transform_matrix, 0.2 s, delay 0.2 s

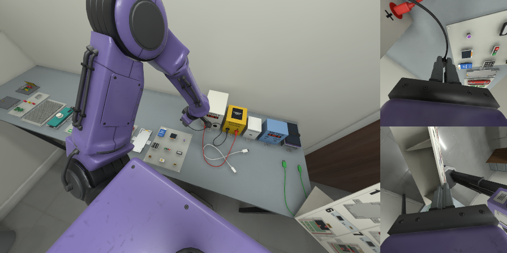R 375 -595 283, -47 17 -87, -81 30 50, 2. L 438 270 94, 7 37 -93, -98 18 0, 11. Base. Head 32 56. Camera 110 37 653, 47 30 -83, 53 -85 0
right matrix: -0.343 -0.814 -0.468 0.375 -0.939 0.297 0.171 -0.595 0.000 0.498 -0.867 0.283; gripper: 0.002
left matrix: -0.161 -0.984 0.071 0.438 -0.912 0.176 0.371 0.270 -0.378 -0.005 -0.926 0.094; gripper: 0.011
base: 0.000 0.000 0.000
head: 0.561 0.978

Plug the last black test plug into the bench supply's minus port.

right matrix: -0.343 -0.812 -0.472 0.376 -0.939 0.295 0.174 -0.594 -0.002 0.503 -0.864 0.283; gripper: 0.000
left matrix: -0.482 -0.854 0.195 0.415 -0.791 0.520 0.322 0.175 -0.377 0.001 -0.926 0.105; gripper: 0.000
